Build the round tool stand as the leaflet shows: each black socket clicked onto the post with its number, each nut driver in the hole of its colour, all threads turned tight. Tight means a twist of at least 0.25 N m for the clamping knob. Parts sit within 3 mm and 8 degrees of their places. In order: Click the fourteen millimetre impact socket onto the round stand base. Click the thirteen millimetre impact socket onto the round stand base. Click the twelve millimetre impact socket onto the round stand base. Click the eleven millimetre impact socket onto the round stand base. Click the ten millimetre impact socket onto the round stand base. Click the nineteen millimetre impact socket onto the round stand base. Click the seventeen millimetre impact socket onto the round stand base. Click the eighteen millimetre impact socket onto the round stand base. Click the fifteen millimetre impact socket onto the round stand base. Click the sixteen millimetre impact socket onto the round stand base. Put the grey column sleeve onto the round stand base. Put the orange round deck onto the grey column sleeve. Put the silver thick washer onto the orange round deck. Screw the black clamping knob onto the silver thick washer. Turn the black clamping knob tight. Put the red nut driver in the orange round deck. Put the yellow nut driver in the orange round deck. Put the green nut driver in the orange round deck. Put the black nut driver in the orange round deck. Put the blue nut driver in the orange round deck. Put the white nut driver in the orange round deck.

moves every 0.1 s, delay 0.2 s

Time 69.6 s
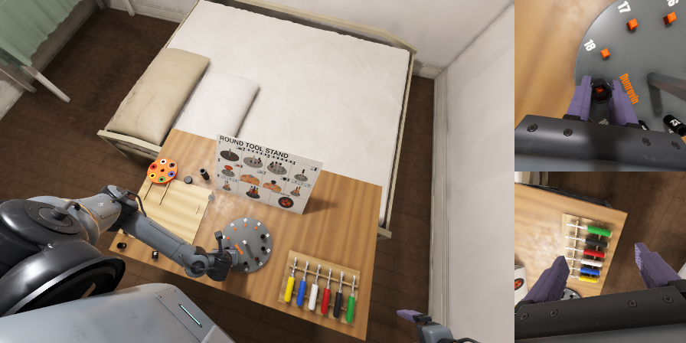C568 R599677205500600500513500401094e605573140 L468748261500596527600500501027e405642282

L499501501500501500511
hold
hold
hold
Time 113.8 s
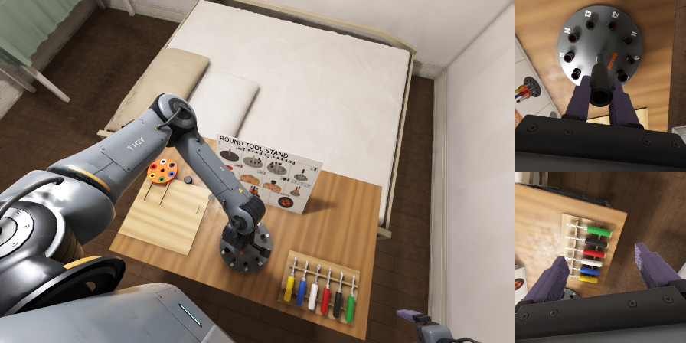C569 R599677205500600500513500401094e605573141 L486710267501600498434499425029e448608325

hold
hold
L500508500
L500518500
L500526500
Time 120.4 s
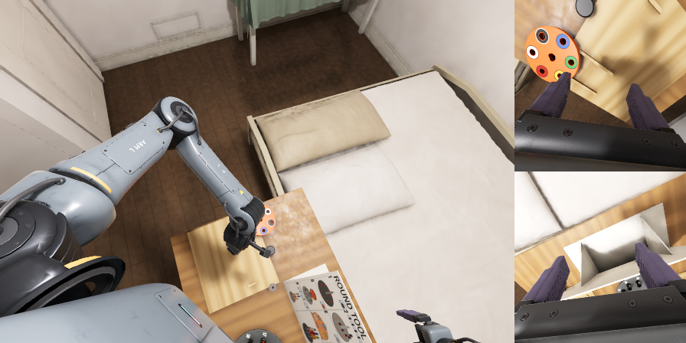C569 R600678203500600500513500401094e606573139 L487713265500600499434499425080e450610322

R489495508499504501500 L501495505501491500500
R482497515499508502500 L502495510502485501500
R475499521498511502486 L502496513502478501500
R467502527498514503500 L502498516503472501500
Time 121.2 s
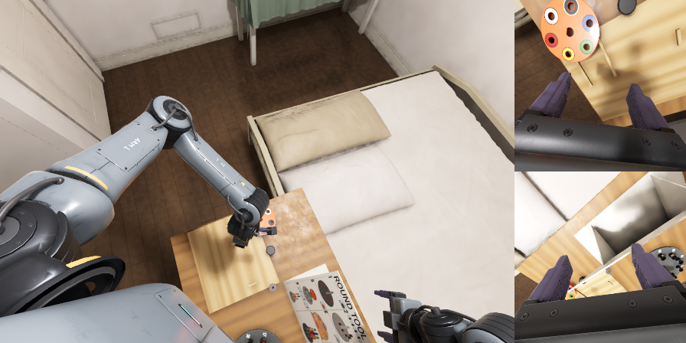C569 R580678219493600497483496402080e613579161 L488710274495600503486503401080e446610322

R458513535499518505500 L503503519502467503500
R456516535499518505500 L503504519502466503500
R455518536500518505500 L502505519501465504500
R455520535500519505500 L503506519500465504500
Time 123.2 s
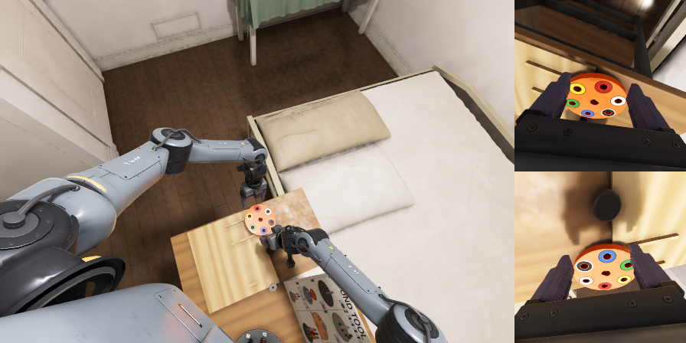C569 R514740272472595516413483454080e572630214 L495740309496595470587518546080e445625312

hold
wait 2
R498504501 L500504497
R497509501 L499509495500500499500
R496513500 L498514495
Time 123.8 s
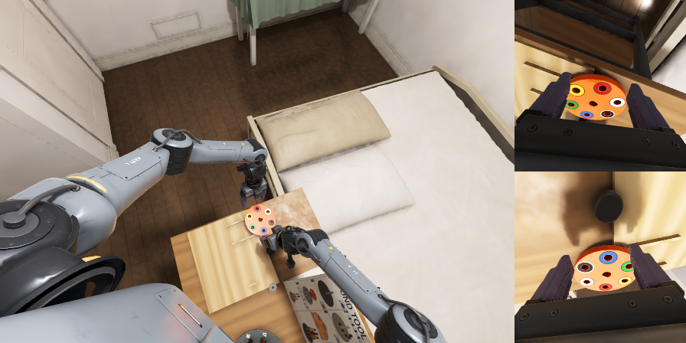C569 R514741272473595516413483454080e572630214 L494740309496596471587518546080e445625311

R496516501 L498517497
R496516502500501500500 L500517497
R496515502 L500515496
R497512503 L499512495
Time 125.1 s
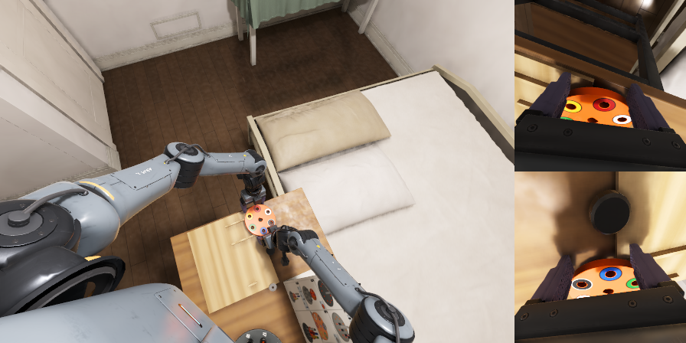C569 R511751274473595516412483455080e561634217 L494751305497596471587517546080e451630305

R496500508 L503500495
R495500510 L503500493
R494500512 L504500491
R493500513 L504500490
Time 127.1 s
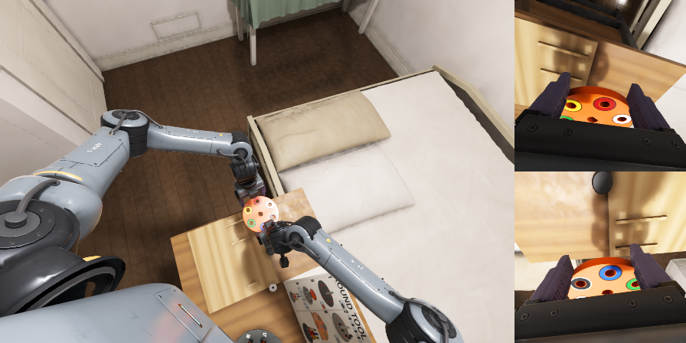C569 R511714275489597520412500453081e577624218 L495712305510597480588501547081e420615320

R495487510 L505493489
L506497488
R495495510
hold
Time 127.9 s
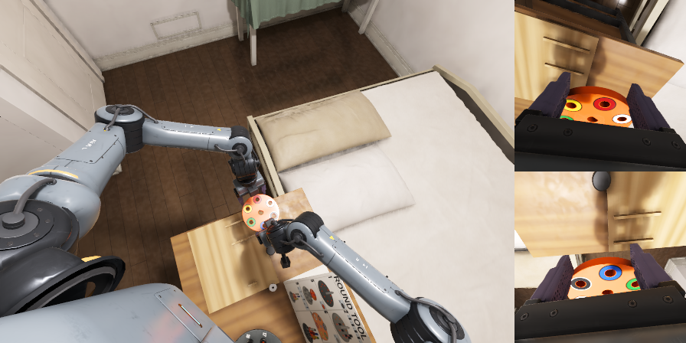C569 R510709274489597520412500452081e577623218 L494708304510597480588501548081e418613319

B456477550
B453475554
R495495510504501502500 B456476552
R495495511 B464481543
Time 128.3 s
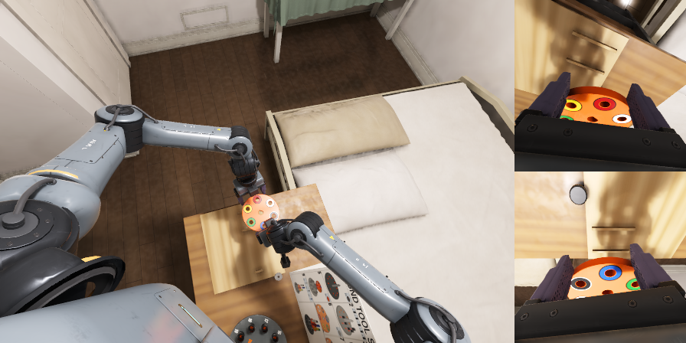C569 R508709269488597519414500449081e577622216 L490708298511597480586501551081e415613311

B476487528
B490495511
hold
hold
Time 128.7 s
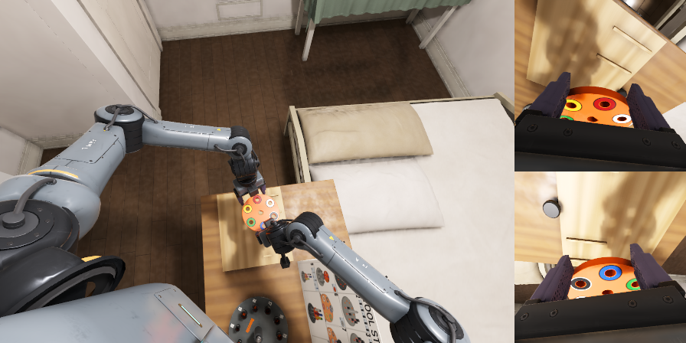C569 R512707273489597520412500453081e580620217 L496705303510597480588501547081e421610319

L505500489497501498500
hold
hold
hold
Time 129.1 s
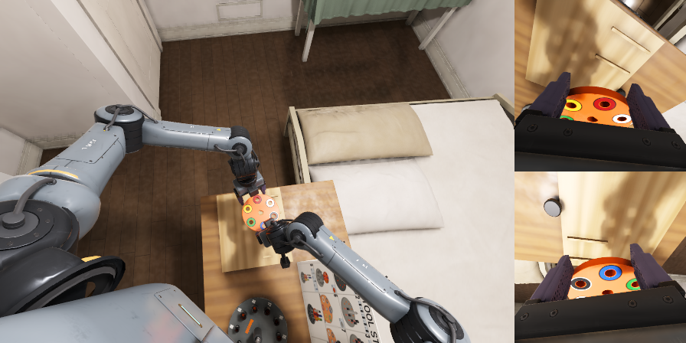C569 R513707274489597520412500453081e580620218 L497705304510597480588500547081e422610320

R496491506503499503500 L505497483497499498500
R497488500503496503500 L504493476497497498500
R498488492504494502500 L503493467497494498500
R499490485504491503500 L502495458497491497500
R500492478503487503500 L501497449496488497500
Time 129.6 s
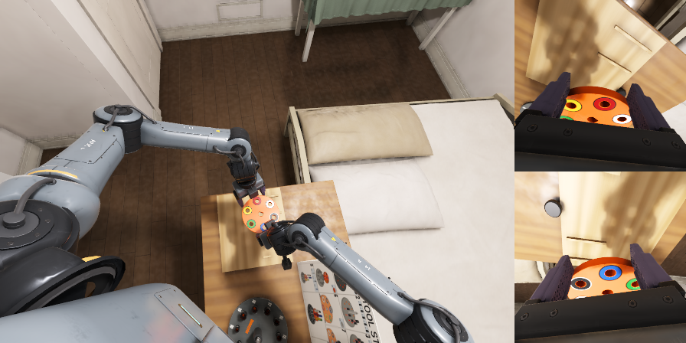C569 R513705271488597520414500449081e583619215 L496703301511598481586501551081e419611319

R500493472503485503500 L501497442496486497500
R499494467503483503500 L501497436497484497500
R499496464503481503500 L501498432497482497500
R498497464502481503500e519491477 L502499431497481497500
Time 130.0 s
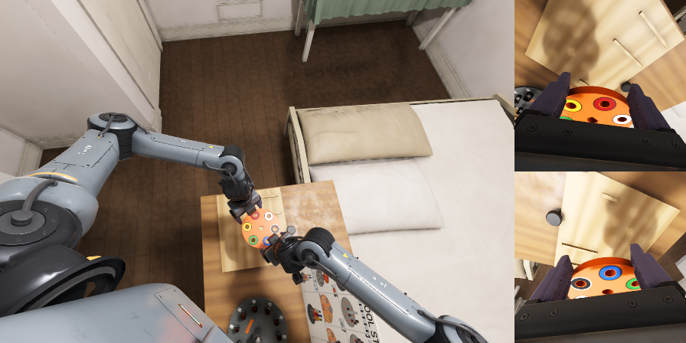C569 R516703257484597517426500433081e592616206 L493702282515598484574500568081e415616314

R497498463502481504500e517490478 L503499431497481496500
R496498464502480504500 L504499431497481496500
R494499463502480504500 L505499431498481496500
R492500462502481504500 L506500432498482496500e505524470
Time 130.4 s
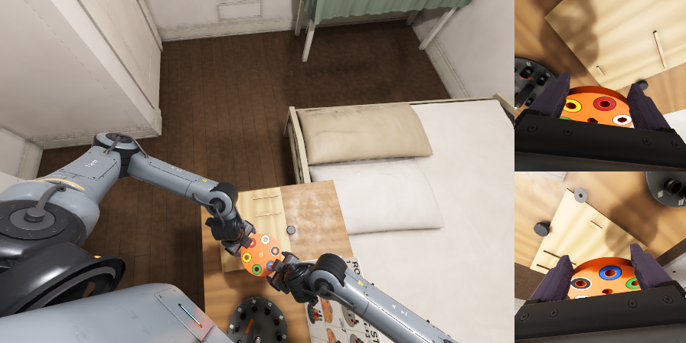C569 R520703238480597512449500414081e599611197 L490703256519598489551500586082e413626304

R491502461501481505500 L507500432498482496500e516518480
R490503462501481505500 L509500434498481496500e537515491
R489503462501481504500 L509501435498481496500e559514494
R488504462501481504500 L509503437498482496500e572514487
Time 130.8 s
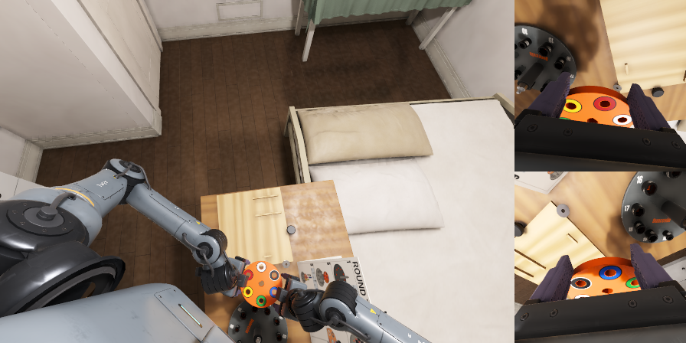C569 R522705220478597505476500403082e603609188 L488705228522598496523499597082e418635293

R487505462500482505500 L510505440499483496500
R487507462500483505500 L511507443499484496500
R485508464500484504500 L511509448499485496500
R485510470500486504500e496508486 L511511457499487497500
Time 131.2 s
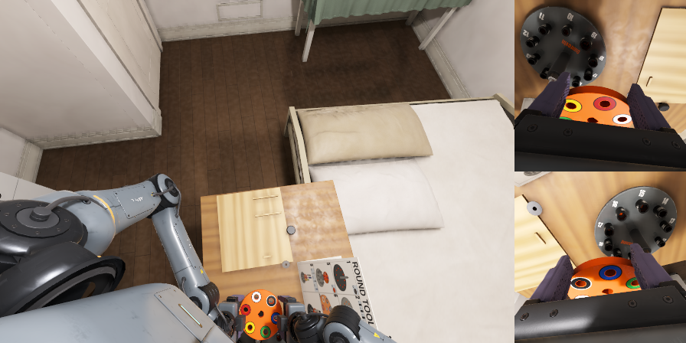C569 R522708204477597498505499400082e604609181 L488708202523597502494499600082e442643281

R486513476499490505500e494510483 L512512468500490497500
R487514485499494505500e494510488 L511514482500495496500
R488512492 L511514495
R488506498 L511509502500500497500
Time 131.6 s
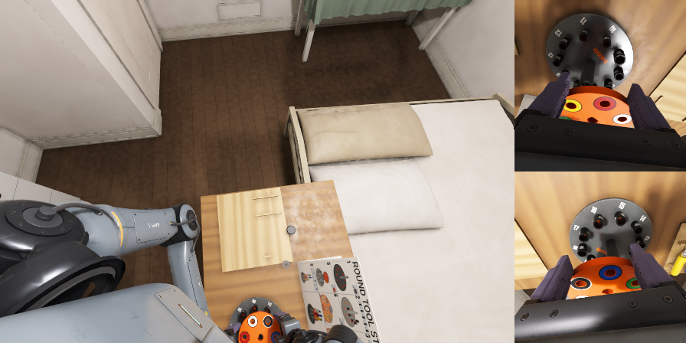C569 R521714193478597494523499403082e602612175 L488714185522597506476499597082e450646266

hold
R488498496
hold
R487497497
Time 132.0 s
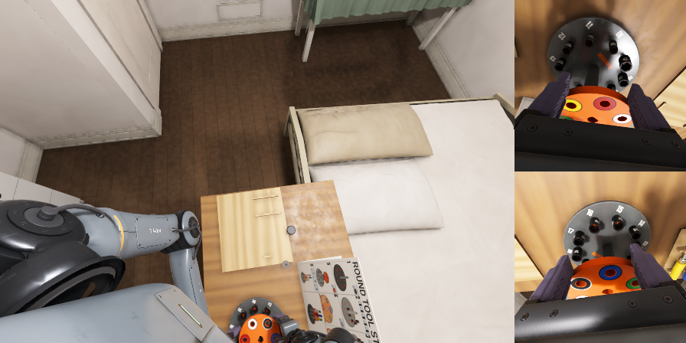C569 R521717192478597494524499403082e602613175 L488717184522597506475500597082e450646266

R488495497 L511497502
R487493497 L510495501
R486494494500499504500 L509496499
R484496491 L507499495500499496500
R483496490499498503500 L506500492500498496500
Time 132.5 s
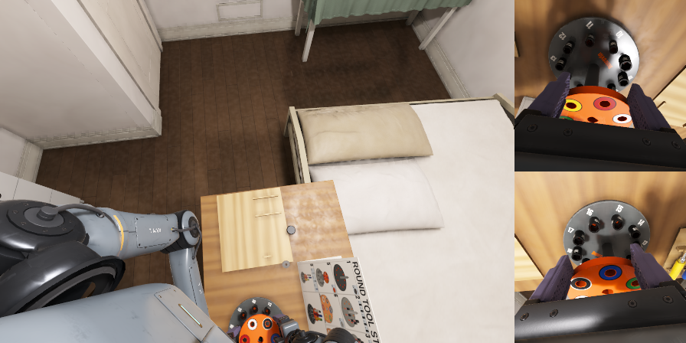C569 R521716192478597494524499403082e602612175 L488716184522597506475499597082e450646265

R483497491499498503500 L507500494500498496500
R485500494 L508502498
R487502495 L510504500
hold
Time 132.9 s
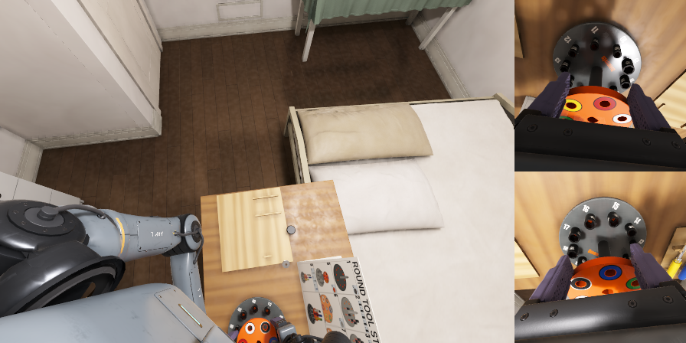C569 R519716190480598493527499404082e601614175 L486716181523597507473500596082e452646263

R488498497
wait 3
R489497497 L512500502
R489499497 L512501502
R489501497 L512503502
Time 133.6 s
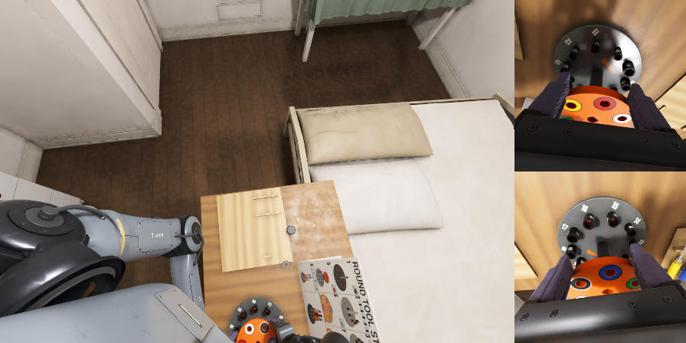C569 R519717190480598493527499404082e601614175 L486717180523597507473500596082e452646263

R488502497 L511504502
R488502497 L511504502
R488502497 L511504502
R488502497 L511504502
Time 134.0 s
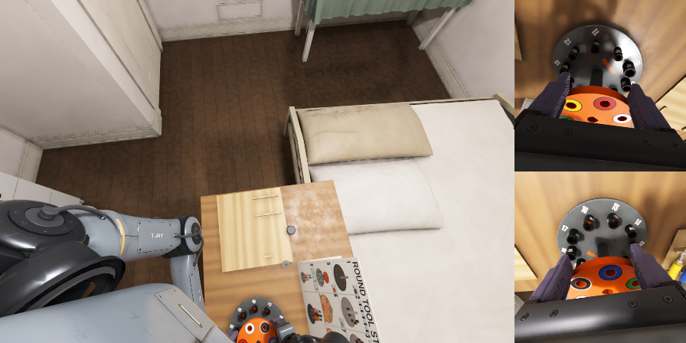C569 R519719190480598493527499404082e600615175 L486719181523597507473500596082e451646262

R488502497e496505494 L511505502
R488502497e495506490 L511505502
R488502496e496505493 L511504501
R488501496e497504497 L511503501
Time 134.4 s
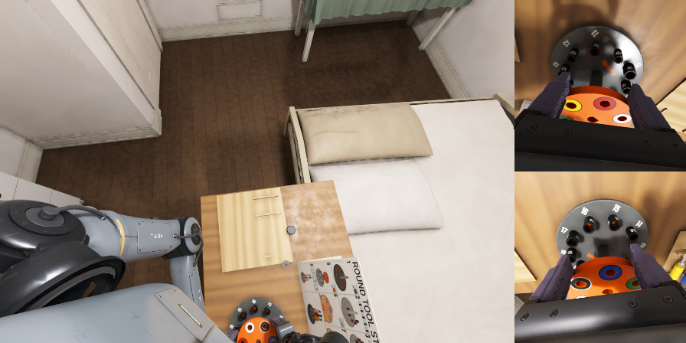C569 R519721190480598493527499404082e599616173 L486721181523597507473500596082e451647262

R488501497 L511503502
R488501497 L511503502
R488501497 L511503502
R488501496 L511502501
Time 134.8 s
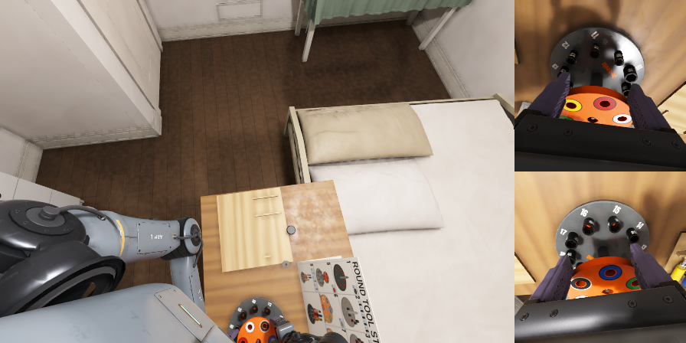C569 R519723190480598493527499404082e599617173 L486723181523597507473500596082e451647261

R488501496 L511502501
R488501496 L511502501
R488501497 L511503502
R488501497 L511503502
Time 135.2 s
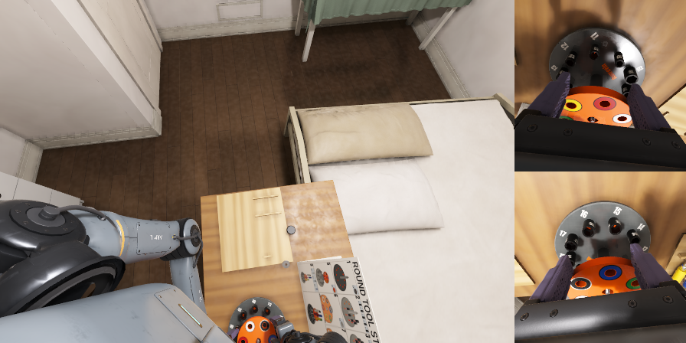C569 R519724190480598493527499404082e598618173 L486724181523597507473500596082e451647261

R488500497 L511503502
R488500497 L510503502
R487500497
R487499497500499504500
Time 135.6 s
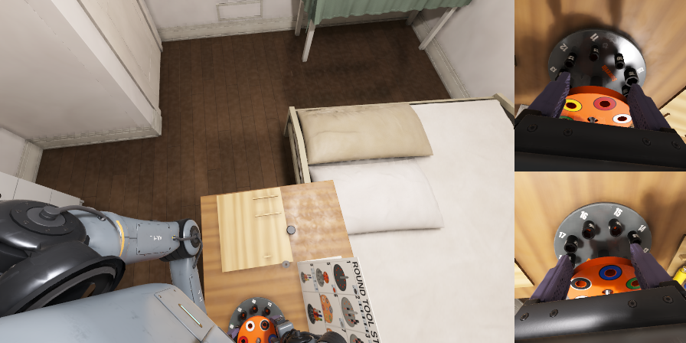C569 R519726190479598493527499404082e598618173 L486726181523597507473500596082e451647260

L511500502
R488498497
hold
R489498497 L509500502
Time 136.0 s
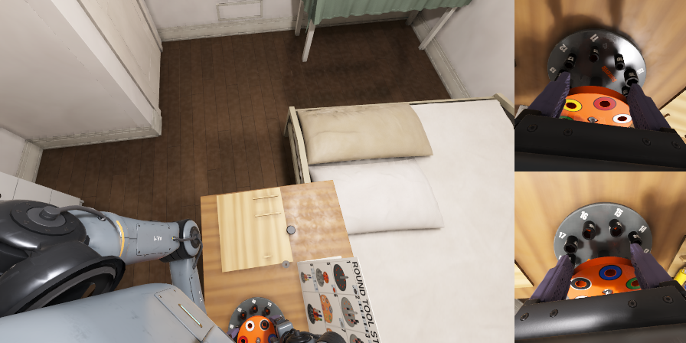C569 R519726190480598493527499404082e598618173 L486726181523597507473500596082e451647260

R491498498 L507500501
R494498499499500504500 L505500500
R497498499 L503500500
R499499500 L500500499
R501499501 L498500499
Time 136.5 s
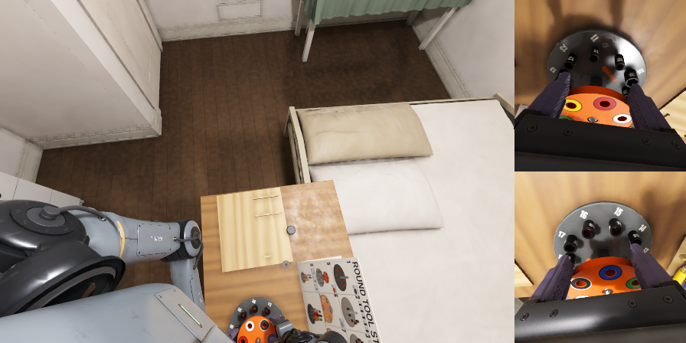C569 R519726190478597493527499404082e598618173 L486726180525597507473500596082e451647260

R503496501 L496497498
R505493501 L495493498
R504494501
hold
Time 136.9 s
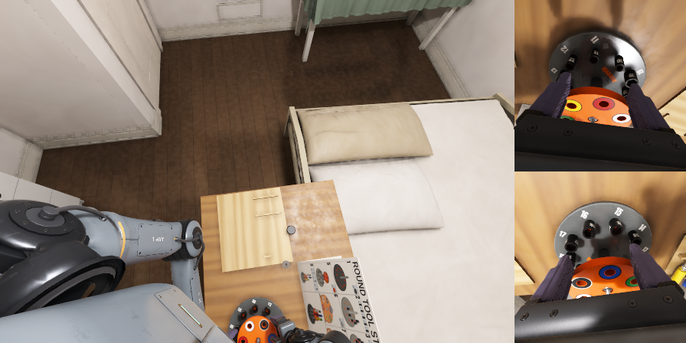C569 R520724190476597493527499404080e599616172 L484724180526596507473500596080e453646261

hold
R500493500 L500491500
R500485500 L500481501
R501478500 L499475504500501501500
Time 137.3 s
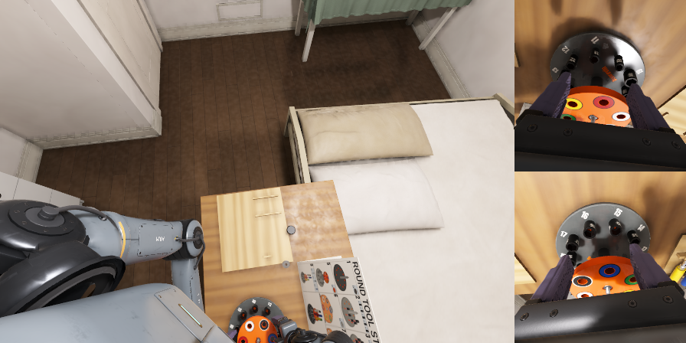C569 R520722190476597492527499404080e600615171 L484723180526596507473500596080e453646261

R500474500 L497475510500504502500
R499472500 L494480525499509504500
R500476500501500500500 L490487542499515507500
R499492501 L488491551499518509500
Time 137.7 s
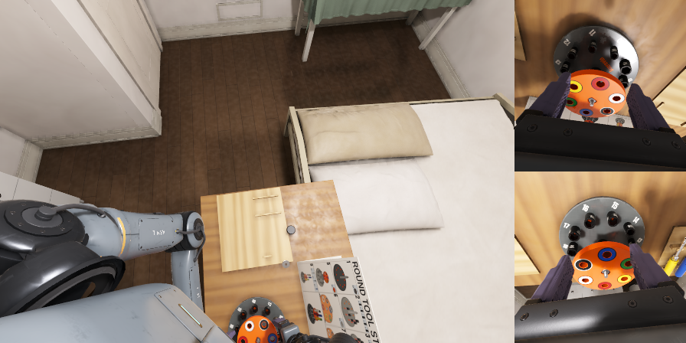C569 R521711190476597493527499404080e603611169 L483712185523597504480501598080e450645270

R499507500 L488494552499519509500
R499509500 L488496551500518508500
L489497548501517508500
L490498544502516507500
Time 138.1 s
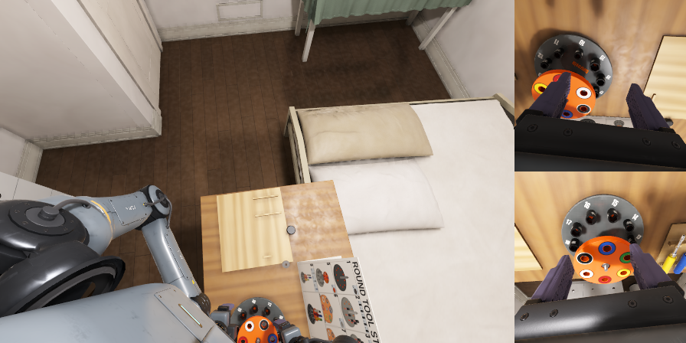C569 R520711190476597494527500404080e603611169 L478709207510599498508501600080e420642281

L489499543502515507500
L491499545503515507500
L489500546504516507500
L490500549504517507500
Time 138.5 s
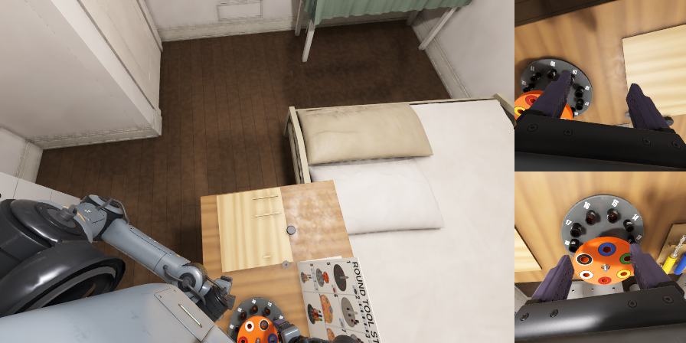C569 R520711190476597493527500404080e603611169 L473708227499600500531501595080e396637268

L489500552505518508500
L488500554506519509500
L488501558506520508500
L487502561507521508500
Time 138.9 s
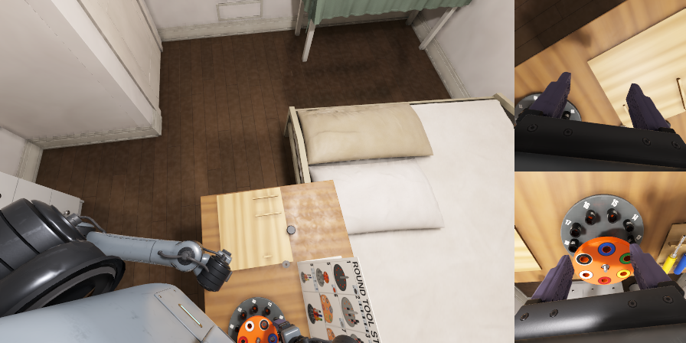C569 R520711190476597493527500404080e603611169 L467708250488599508556500583080e388635257

L487503561508521507500
L490504557508519506500
L490505549507516505500
L493506534505512503500
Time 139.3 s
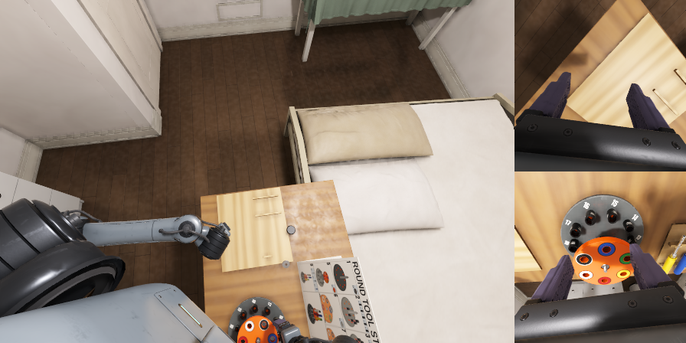C569 R520711190476597494527500404080e603611169 L462709276482596523579500561080e387633265

L496507521503507502500
L499505509501503501500
hold
hold
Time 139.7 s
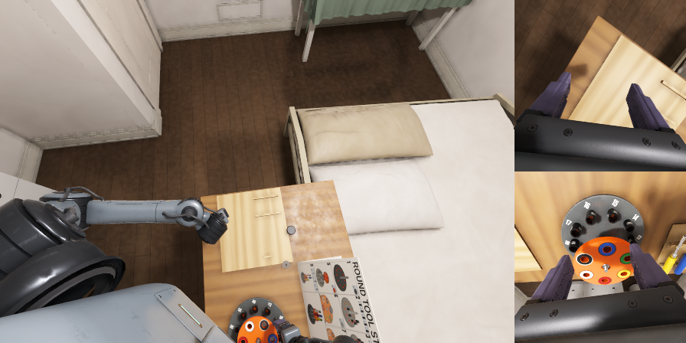C569 R520711190476597494527500404080e603611168 L460712287482594530586500551080e388630275

hold
B500499499
B500493493
B500481480
B499468466
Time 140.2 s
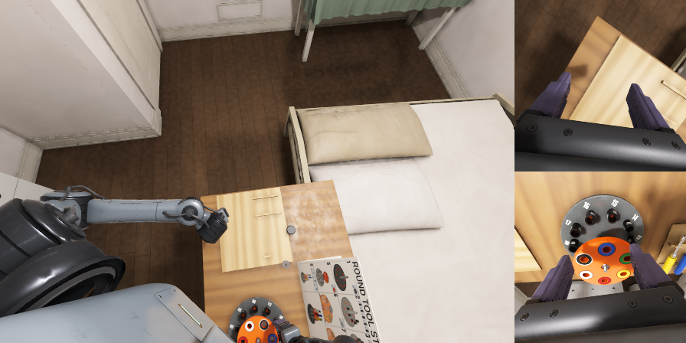C569 R521711190476597494526500404080e603611167 L460712286482594531587500550080e389630276

B498456454
B497447445
B497441439
R501500499 B496439436
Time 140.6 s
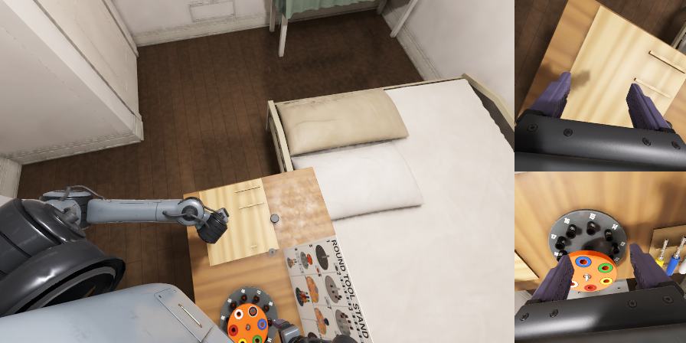C569 R517714184476597495521500402080e598614157 L462715284484594531589500545080e390633277

B496440437
B497444441
B498451449
B498461459
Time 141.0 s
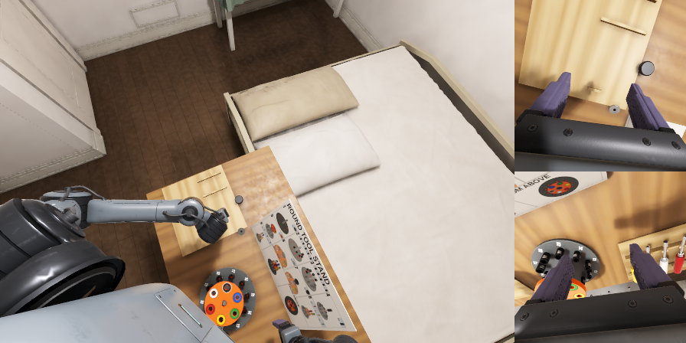C568 R521712187476597495522500403080e602612161 L465713286484594531589500546080e393631279

B498474471
B499487485
hold
hold
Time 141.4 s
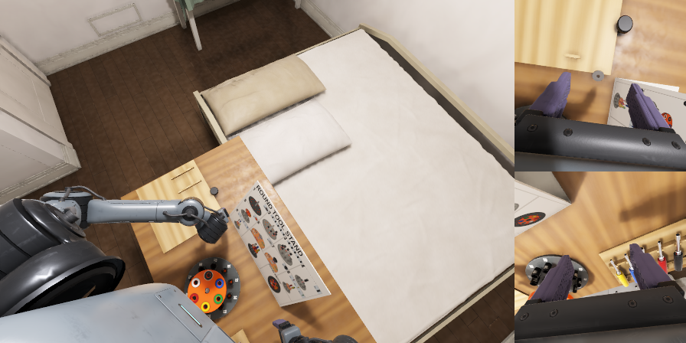C569 R520713189476597494526500404080e602612167 L460714286482594530587500550080e387632276

hold
hold
hold
hold
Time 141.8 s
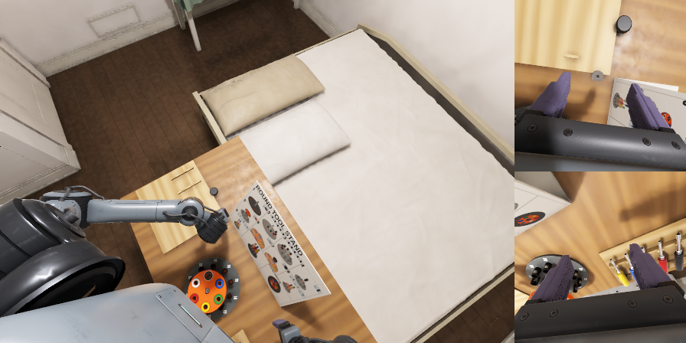C569 R519713191476597493527500404080e601612169 L458714287482594530586500551080e386632276

L500497500500500500468
hold
L501509500
L501524500500501500500
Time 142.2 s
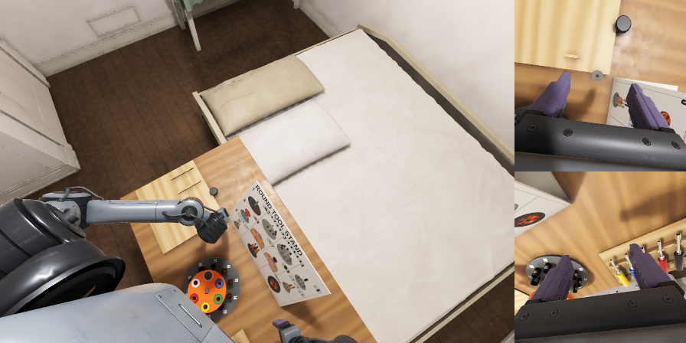C569 R519713191476597493527500404080e601612169 L458713287482594530586500551078e386632275

L501536501
L500542501
L500542500
L500537499
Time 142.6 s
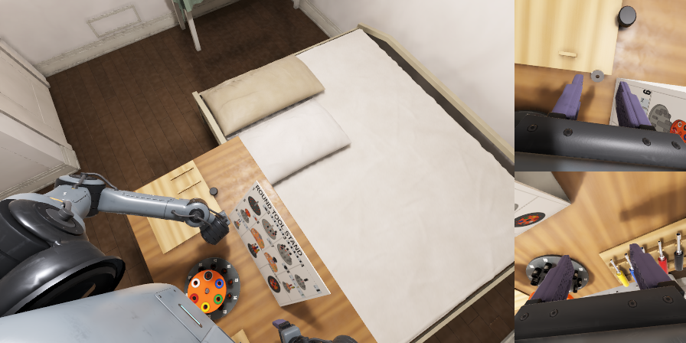C569 R519713191476597494527500404080e601612169 L458728287482593531587500550048e394631288

L499528499500500500500
L500519500
L500510500
hold
